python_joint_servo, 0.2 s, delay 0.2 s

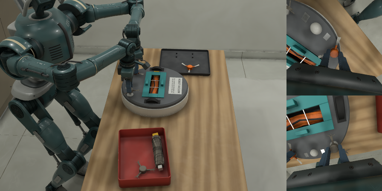R joints 97 14 -94 88 -83 88 -124, 453 -1 112, 0 0 -100, 32 -95 0, 26. L joints 90 46 -87 116 -89 93 -61, 398 162 95, 1 1 -100, -75 66 0, 26. Torso joints 333. Base. Camera 1050 -1088 1036, -35 71 -62, 91 42 -3
right.servo_j([1.697, 0.244, -1.635, 1.544, -1.448, 1.538, -2.168])
right.gripper.move(0.026)
left.servo_j([1.565, 0.800, -1.517, 2.031, -1.558, 1.622, -1.057])
left.gripper.move(0.026)
torso.move(0.333)
base.move(0.000, 0.000, 0.000)

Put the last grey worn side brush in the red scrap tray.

right.servo_j([1.729, 0.238, -1.609, 1.522, -1.415, 1.579, -2.181])
right.gripper.move(0.001)
left.servo_j([1.542, 0.797, -1.535, 2.021, -1.574, 1.606, -1.063])
left.gripper.move(0.000)
torso.move(0.332)
